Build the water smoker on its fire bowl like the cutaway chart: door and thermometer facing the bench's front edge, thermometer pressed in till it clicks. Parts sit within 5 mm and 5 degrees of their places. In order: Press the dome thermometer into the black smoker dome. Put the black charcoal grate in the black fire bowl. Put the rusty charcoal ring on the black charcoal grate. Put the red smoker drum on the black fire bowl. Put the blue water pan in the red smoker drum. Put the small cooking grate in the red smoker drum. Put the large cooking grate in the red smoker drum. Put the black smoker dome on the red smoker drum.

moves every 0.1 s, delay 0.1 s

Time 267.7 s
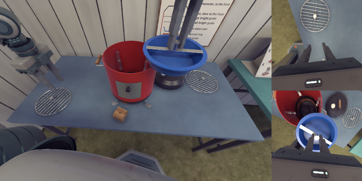C552 R525542329500600499597500525021e601485293 L400598337501600500514500599051e338551283

R445508537501496501500 L443541511501499501500e495519467
R446511537501497501500 L444541511501499501500e496515470
R450515535501497500500 L447540510e498512477
R456516532 L452537510501499501500e499510483
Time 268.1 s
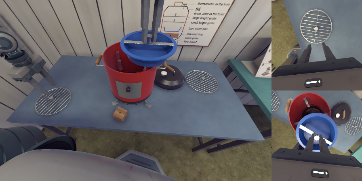C552 R506544342500600499596500529021e582486303 L382612341501600499513501599051e336559271

R467515524 L463530507
R479512515501499501500 L475521505501499501500
R491507507 L488511502
hold
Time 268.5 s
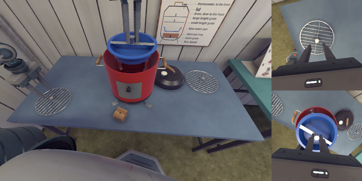C552 R494550351501600499595500531021e568491309 L368624344501600499512501599051e336562265

hold
L500499500
hold
hold
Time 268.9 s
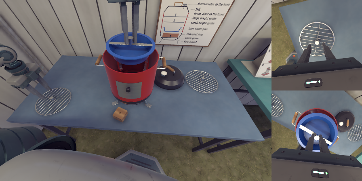C552 R493551352500600500595500532021e567492310 L366625344500600500511500599051e336562265

R500505499 L501503499
R500514499499500500500 L501509499
R500529499498500499500 L500521500
R500541499497500499500 L500529501
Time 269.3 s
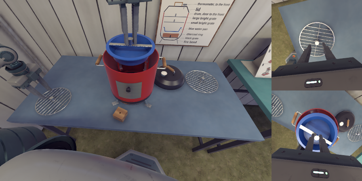C552 R493554352500600499595500532021e567494311 L367627344500600500511500599051e336562265

R500549499 L500532500
R501551499 L500528499e500500502
R501552498 L500521499e501502504
R501551498 L501514498
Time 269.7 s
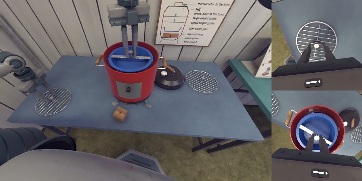C552 R492570352501600497595500532021e568502315 L366637344500600500511500599051e336561265

R501552498 L501507499
R501550498 L501503499500500500460
R501543498 L500500499500500501460
R501533498 L500499499500500501460
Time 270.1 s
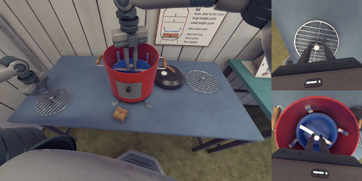C552 R493586352501600497595500532021e569509318 L366640345500600500511500599046e336562266

R500523498 L500498499500500500479
R501514499
R500507499
R501503499500500500519
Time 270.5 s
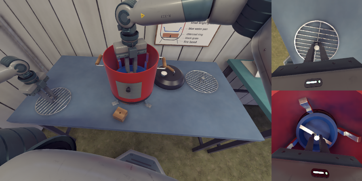C552 R492596352501600497595500532021e569514320 L366641345500600500511500599021e336562266

hold
hold
hold
hold
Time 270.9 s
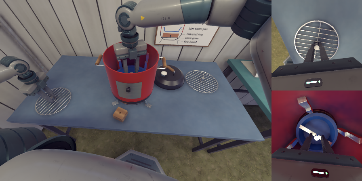C552 R493597352501600497595500532040e569515320 L366641345500600500511500599021e336562266

hold
R501490498 L502490499
R501480498 L504480499501501500500
R501461499 L514465500501504500500
R501447499 L525453500500508500500e501495512
R500435499 L535445501500511501500e502494520
